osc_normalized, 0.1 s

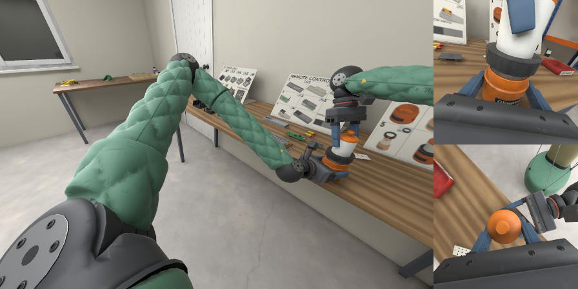R 756 38 142, -29 -35 -89, -77 63 0, 55. L 750 36 42, 84 -52 -16, -53 -85 0, 83. Base. Camera 129 63 426, 62 57 -54, 67 -74 -1

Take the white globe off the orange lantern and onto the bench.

[0.008, -0.006, 0.083, -0.001, 0.002, -0.021, 0.18, 0.000, 0.000, 0.000, 0.000, 0.000, 0.000, -0.33, 0.000, 0.000, 0.000]
